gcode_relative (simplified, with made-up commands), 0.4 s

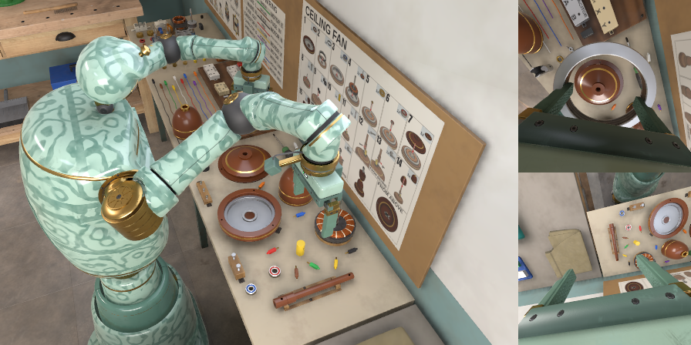R 400 -418 433, 0 1 -100, 0 100 1, 110. L 536 239 209, 0 0 -100, 77 -64 0, 108. Base. Camera 78 -919 1103, 28 66 -70, 92 -39 -1

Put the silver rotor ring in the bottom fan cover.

T1 G91 G1 X-0.1 Y0.4 Z0.2
T2 G91 G1 X0.0 Y0.4 Z-0.1 A0.0 B0.0 C0.0 S110.0
M100 (base) 1.1 -5.0 -0.1
